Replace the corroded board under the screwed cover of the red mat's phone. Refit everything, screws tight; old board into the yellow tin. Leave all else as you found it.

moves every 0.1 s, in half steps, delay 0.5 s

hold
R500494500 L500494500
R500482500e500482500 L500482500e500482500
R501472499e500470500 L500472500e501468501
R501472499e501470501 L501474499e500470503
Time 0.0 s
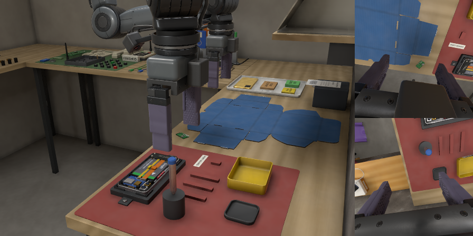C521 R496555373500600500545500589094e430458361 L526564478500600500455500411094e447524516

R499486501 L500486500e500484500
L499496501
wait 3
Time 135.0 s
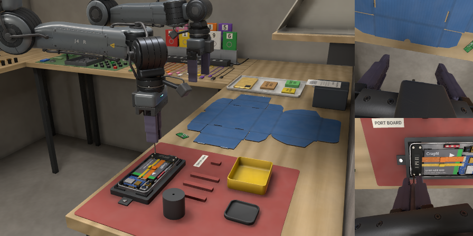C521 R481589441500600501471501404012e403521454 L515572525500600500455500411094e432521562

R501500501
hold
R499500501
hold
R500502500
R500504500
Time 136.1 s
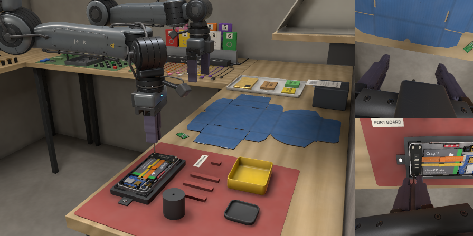C521 R481589441500600500471500404012e403521454 L515572525500600500455500411094e432521562

R501504499499420499500
R501504499499400499500
R501504499500392500500
R501504499500388500500
R501504499499388499500
R501504499499390499500
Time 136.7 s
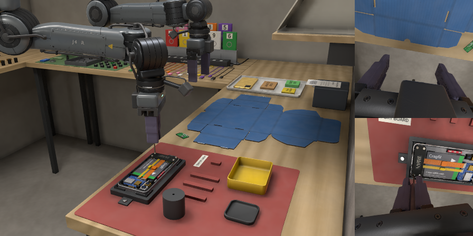C521 R481589441500600501485501401012e401522452 L515572525500600500455500411094e432521562

R501504499500390500500
R501504499500388500500
R501504499499390499500
R503504500499390499500
R503504500500390500500
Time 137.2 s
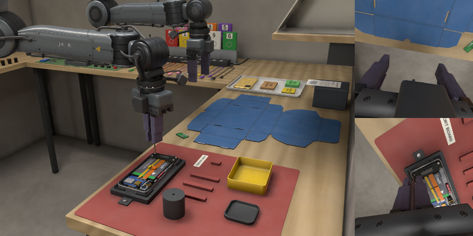C521 R481589441500600500579500439012e395522448 L515572525500600500455500411094e432521562

R503504500500390500500
R501504501500388500500
R501504501500390500500
R500504500500390500500
R500504500501390499500
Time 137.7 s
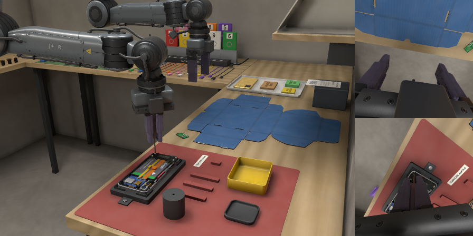C521 R481589441500600500592500538012e392523445 L515572525500600500455500411094e432521562

R500504500501390499500e516498482
R501504501499388499500
R501504501500388500500
R500504500500390500500
R500504500499390499500
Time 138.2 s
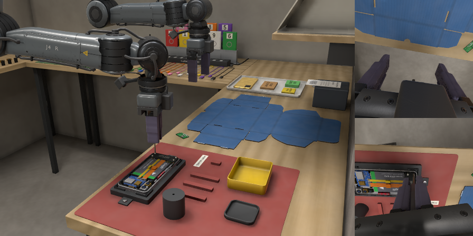C521 R482589441499600500513500599012e393523444 L515572525500600500455500411094e432521562

R500504500500390497500
R500504500500390500500
R500504500500390500500e518496470
R500504500500390500500e503500486
R499504499501390499500e497500489
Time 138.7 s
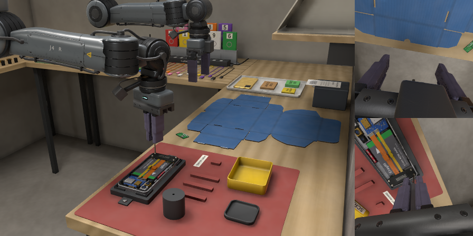C521 R482589441499600500421499561012e398522440 L515572525500600500455500411094e432520562

R499504499501390499500e497498489
R500504500500394500500e497500492
R500504500499410499500e496500493
R500504500500432500500e494500494
R500504500500462500500
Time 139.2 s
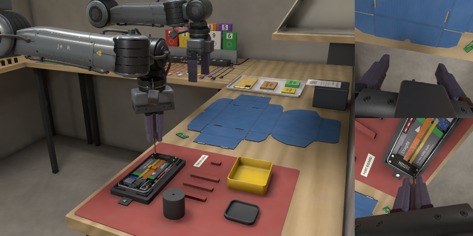C521 R481589441499600500408499461012e404521434 L515572525500600500455500411094e432521562

hold
hold
R500500500500506497500
R500496500501516499500
R500494500500534500500
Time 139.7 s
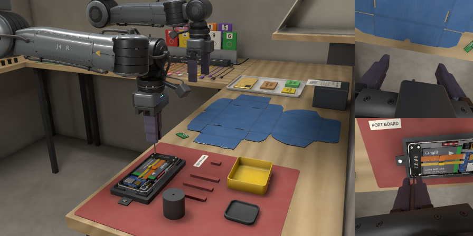C521 R481589441500600500471500404012e403521434 L515572525500600500455500411094e432521562

R501496501500554500500
R500498500500578500500
R501498499499598499500
R501500501497606500500
R501500501500608500500
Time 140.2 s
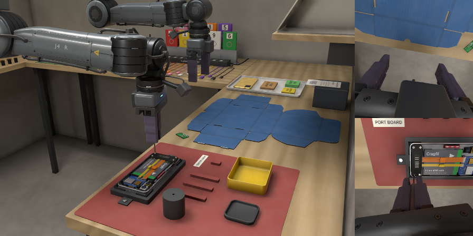C521 R481589441500600500471500404012e402521434 L515572525500600500455500411094e432521562

R501500501500606500500
R500500500499606499500
R501500499499606499500
R500500497500608500500
R500500500500608500500
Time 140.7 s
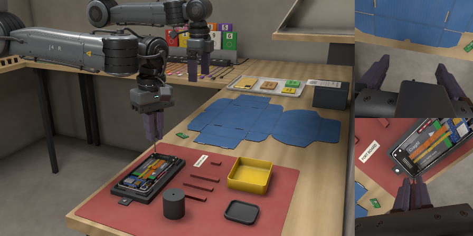C521 R481588441500600500417500444012e397522440 L515572525500600500455500411094e432520562

R500500500500606500500
R500500497500606500500
R501500499499608499500
R500500500497606500500
R499500499500606500500
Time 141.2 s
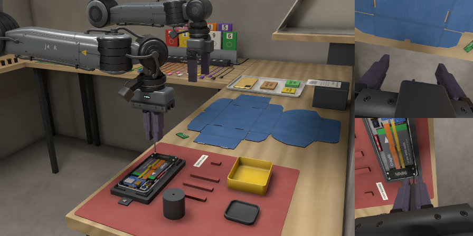C521 R482588441500600500410500543012e393522444 L515572525500600500455500411094e432520562

R500500497500608500500
R500500500500608500500
R500500500500606500500
R499500501500606500500
R499500499499606501500
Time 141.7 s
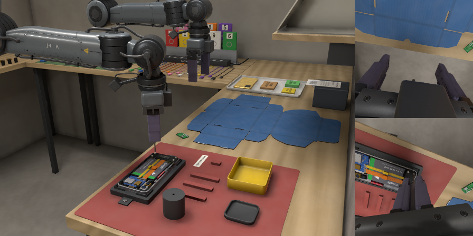C521 R482588441500600500502500600012e392522445 L515572525500600500455500411094e432520562

R499500499499608501500
R499500499499608499500
R499500501499606499500
R499500501500606500500e534498523
R500500500500606500500e533496521
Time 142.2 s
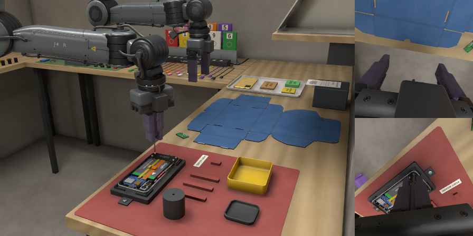C521 R481588441500600500587500549012e394522447 L515572525500600500455500411094e432520562

R500500503500608500500e517498508
R497500500499608501500e504498499
R499500499500606500500e501498499
R500500500500604500500e499500501
R500500503500588500500e497502497
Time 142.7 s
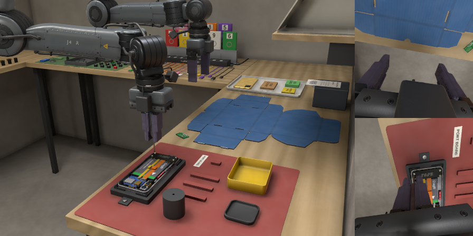C521 R481588440500600500587500450012e400522451 L515572525500600500455500411094e432521562

R500498500499564499500
R500500500500536500500e503500503
R501500501
hold
hold
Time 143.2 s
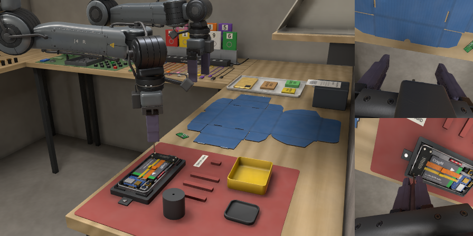C521 R481588441500600500502500400012e402522452 L515572525500600500455500411094e432521562

hold
hold
hold
R500502500
R503504500
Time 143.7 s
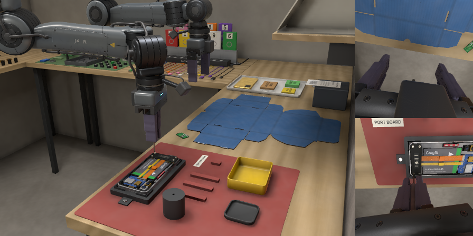C521 R481588441500600500471500404012e403522452 L515572525500600500455500411094e432521562

R503504500
R500504500
R500504500
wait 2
R500502500500474500500
R500504500500446500500
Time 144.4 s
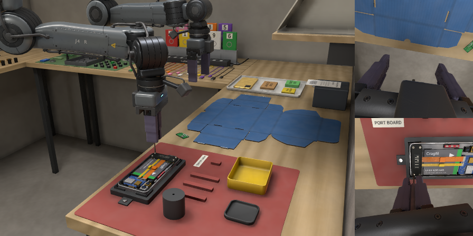C521 R481589441500600500472500404012e403521453 L515572525500600500455500411094e432521562

R499504499501420499500
R499504499499398499500
R500504500499390499500
R501504499500388500500
R501504499500388500500
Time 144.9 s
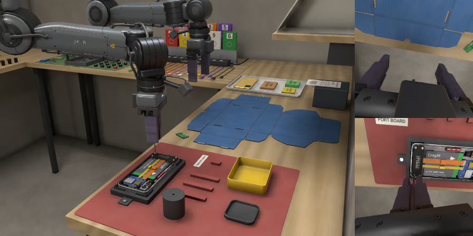C521 R481589441499600500485500401012e403522453 L515572525500600500455500411094e432521562

R501504499499388499500
R500504500499390499500
R501504499500390500500
R501504499499388501500
R501504501499388499500
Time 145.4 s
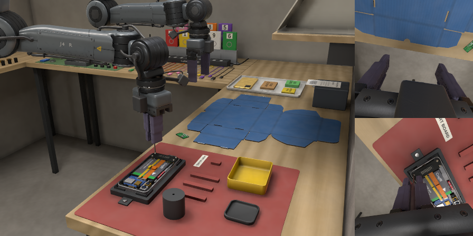C521 R481589441500600500565500424012e396522449 L515572525500600500455500411094e432521562

R500504500499388499500
R501504501500390500500
R501504501500390500500
R501504501500388500500
R500504500500388500500
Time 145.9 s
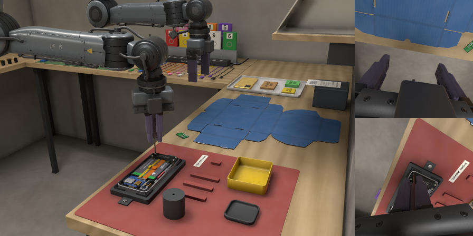C521 R482589441500600500595500530012e392523446 L515572525500600500455500411094e432521562

R500504500499388499500
R500504500499388499500
R500504500500388500500e523498480
R500504500500388500500
R500504500500390500500
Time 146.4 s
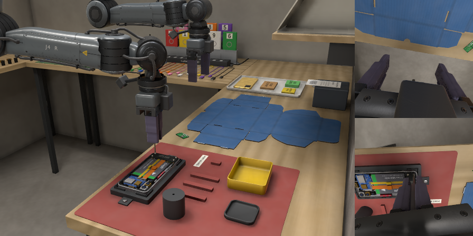C521 R482589441500600500521500598012e392523444 L515572525500600500455500411094e432521562

R500504500499388499500
R500504500499388499500
R500504500500390500500
R500504500500390500500e525492455
R500504500501388499500
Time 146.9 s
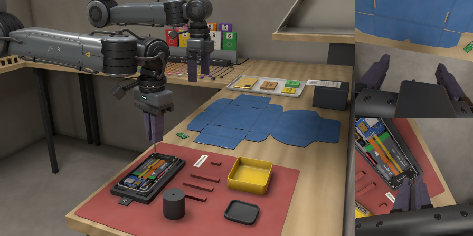C521 R482589441500600500425500566012e397522441 L515572525500600500455500411094e432521562

R500504500500388497500
R500504500499388499500e521478428
R500504500499388499500
R500504500501390499500
R501504499501390499500e515478448
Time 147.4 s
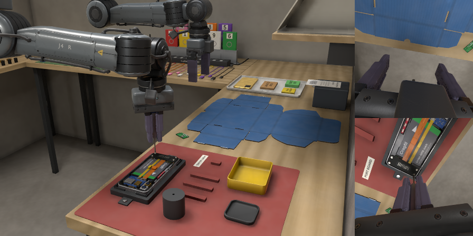C521 R481589441499600500405499467012e404521433 L515572525500600500455500411094e432521562

R501504499499388499500
R501504499499388499500
R501504499501388499500e517476463
R501504499500394500500
R500504500499412499500
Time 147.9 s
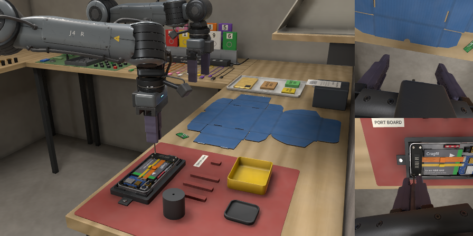C521 R481589441499600500482500402012e412515415 L515572525500600500455500411094e432520562

R500504500501432499500
R500504500501462499500
R500504500500488500500
hold
hold
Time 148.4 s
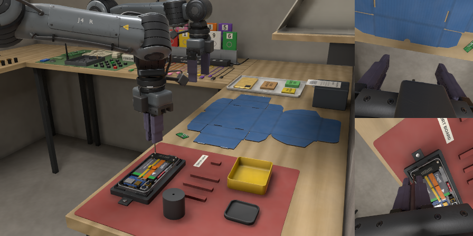C521 R481589441500600500575500434012e417509405 L515572525500600500455500411094e432521562

R500498500499508499500
R500494500499518499500e501496496
R500494500500534500500
R501496499500556500500
R497498500500582500500
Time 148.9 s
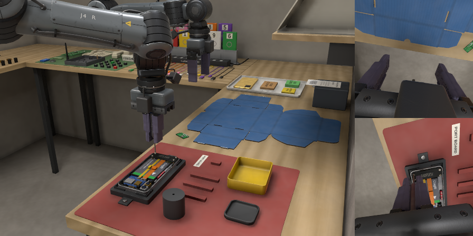C521 R481589441500600500588500453012e419506402 L515572525500600500455500411094e432521562

R497500500500602500500e475526528
R499500499500612500500
R497502500500612500500
R499500499499614499500e477524537
R499500499499614499500
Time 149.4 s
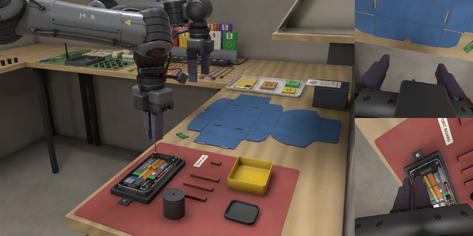C521 R481588440500600500567500425012e419507403 L515572525500600500455500411094e432521562

R500500500500612500500
R501500499500614500500e480522551
R500500500500614500500e476524564
R500502503500612500500e462528589
R501500499499612499500e447526602
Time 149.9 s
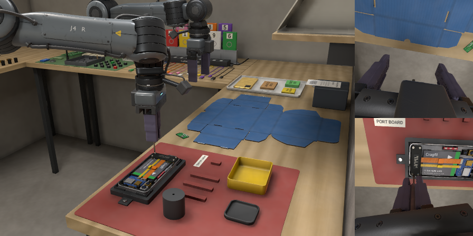C521 R481588440500600500466500406012e413513412 L515572525500600500455500411094e432521562

R496502499499612501500
R496500496497612500500
R501498493497614497500
R501498496499614499500
R501500499500612500500
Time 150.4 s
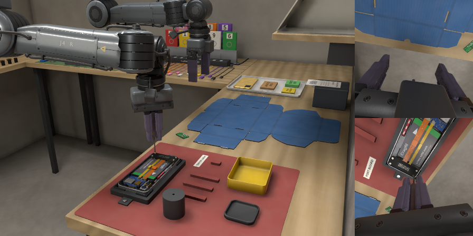C521 R481588440500600501401500486012e406520429 L515572525500600500455500411094e432521562

R501500499499610499500
R500500497499610499500
R497500497501612499500
R499500499501612499500
R499500499499612499500
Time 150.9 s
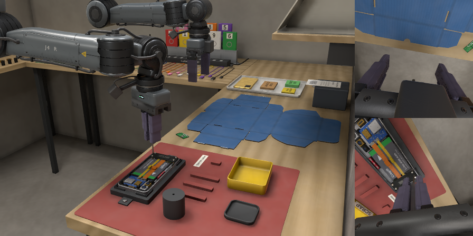C521 R480588439500600500434500575012e396522441 L515572525500600500455500411094e432521562

R500500497497612500500
R499500496500612500500
R499500496500612500500
R499500499500612500500
R499500499499612499500
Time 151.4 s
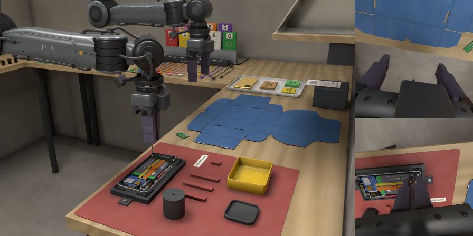C521 R480588439500600501545499589012e391522445 L515572525500600500455500411094e432521562

R499500499499612499500
R497500497500614500500
R499500499500614500500
R500500500500608500500
R499500499500590500500e511500503
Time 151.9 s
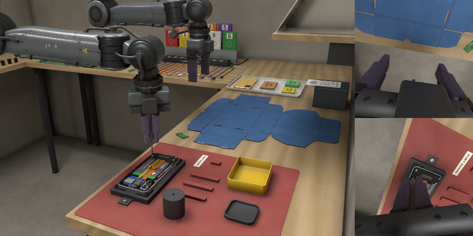C521 R480588438500600500599500512012e391522446 L515572525500600500455500411094e432521562

R499500499499566501500
R499500499499536501500
R500500500500512500500
hold
hold
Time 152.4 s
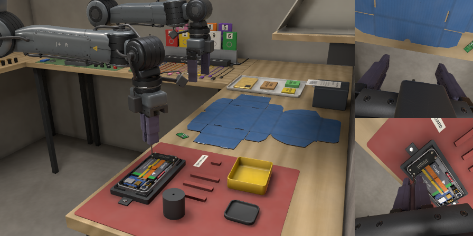C521 R479588438501600500550500413012e394522448 L515572525500600500455500411094e432521562

hold
hold
hold
R503502500
R506504500
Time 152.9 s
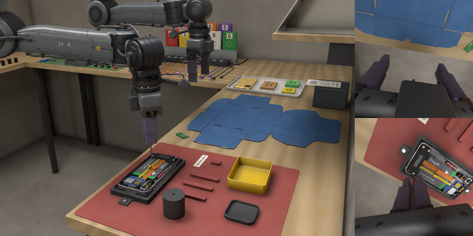C521 R479588438500600500528500404012e395523448 L515572525500600500455500411094e432521562

R504504501
R501504501
R500504500
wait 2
R497502500
hold
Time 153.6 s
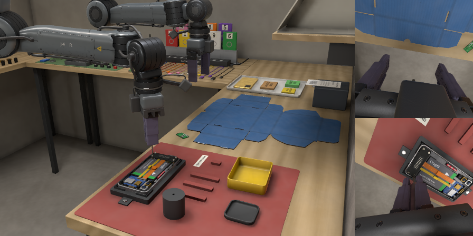C521 R480589438500600500528500404012e396522448 L515572525500600500455500411094e432521562

hold
R497502500
hold
R497504500
hold
hold
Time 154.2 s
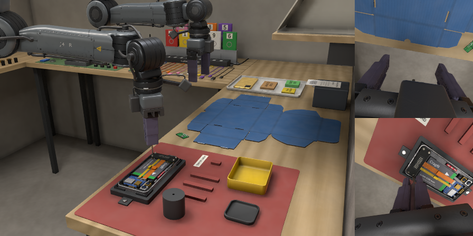C521 R480589438500600500528500404012e396522449 L515572525500600500455500411094e432521562

R503502500500474500500
R503502500500442500500
R501502499500416500500
R501504499500396500500
R501504499500386500500
R501504499500384500500
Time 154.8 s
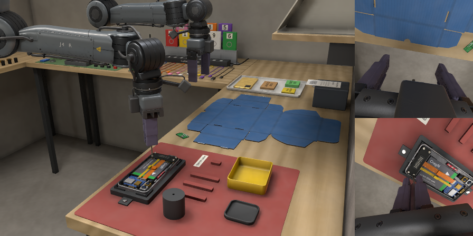C521 R480589438500600500531500405012e396522449 L515572525500600500455500411094e432521562

R503504500500384500500
R503504500500384500500
R503504500500384500500
R503504500500386497500
R501504501500384497500
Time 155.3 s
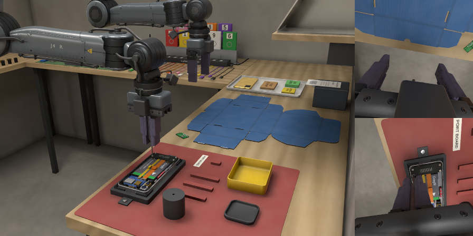C521 R480589438500600500594500466012e392523447 L515572525500600500455500411094e432521562

R501504501499384499500
R501504501500384500500
R501504501500384500500
R501504501500384500500
R500504500500384500500e520498477
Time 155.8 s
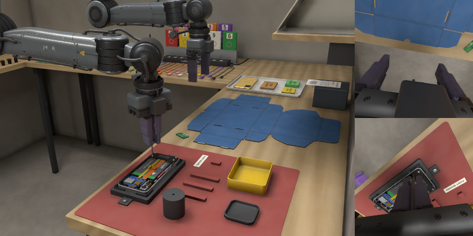C521 R480589438500600500574500568012e391523445 L515572525500600500455500411094e432521562

R500504500500384500500
R500504500500384500500
R500504500500384497500
R500504500500386497500
R500504500500384500500
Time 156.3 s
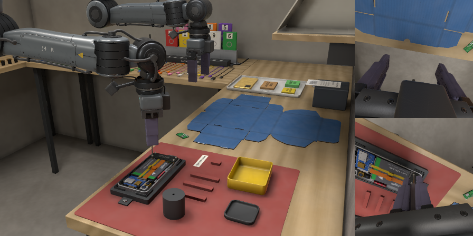C521 R480589438499600500473500596012e393523443 L515572525500600500455500411094e432521562

R500504500500384500500e517496472
R500504500500384500500e500500489
R500504500499384499500e494498486
R501504499500384497500e496498487
R500504497501388499500e496500493
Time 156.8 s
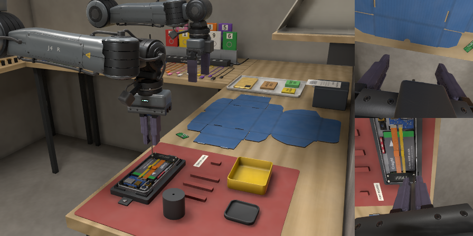C521 R480589438500600500402500520012e399522436 L515572525500600500455500411094e432520562

R501504499499408499500e494500492
R501504499499430499500e496498484
R501504499501460499500
hold
R501504499499498499500
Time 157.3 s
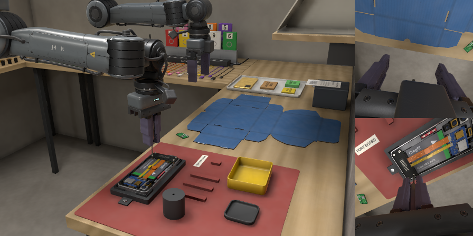C521 R480589438499600500438500422012e402521433 L515572525500600500455500411094e432521562

hold
hold
R503498500499508499500
R501496499499518499500e487504513
R501494499500534497500
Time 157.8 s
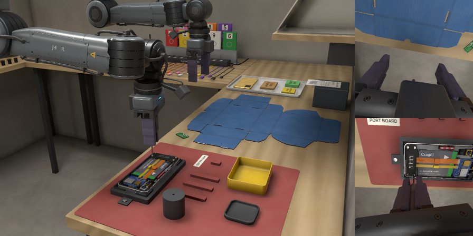C521 R480589438499600501477501403012e402521433 L515572525500600500455500411094e432521562

R503494500500554497500
R500498500500578500500
R499500501500598500500
R500500503500606500500
R501500501500606500500
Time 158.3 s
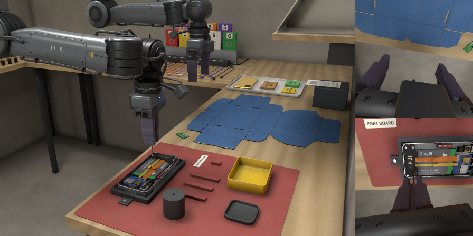C521 R480589438500600500467500406012e401522435 L515572525500600500455500411094e432521562

R500500500500606500500
R500500500499606499500
R500500500499606499500
R501500499500606500500
R501500499500608500500
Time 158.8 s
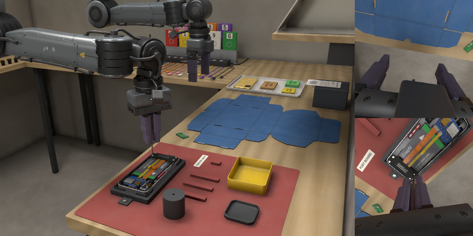C521 R480588438500600500407500463012e395522441 L515572525500600500455500411094e432521562

R500500500500608500500
R499500499500608500500
R501500499500606500500
R501500499499606501500
R499500499499606501500
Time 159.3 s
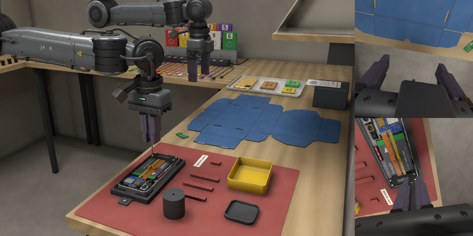C521 R480588438500600500421500561012e391523444 L515572525500600500455500411094e432521562

R499500499500606500500
R499500499499608499500
R501500499499608499500
R501500499500606500500
R499500501500606500500
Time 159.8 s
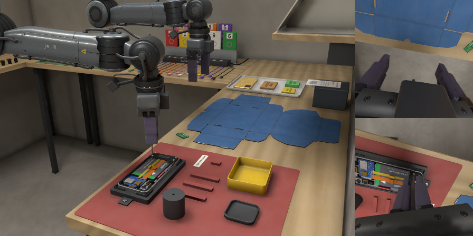C521 R480588438500600500512500599012e391523445 L515572525500600500455500411094e432521562

R499500501500608500500
R499500499500608500500
R500498500500606500500e531498517
R499500501499606501500
R499500501499608501500e524496515
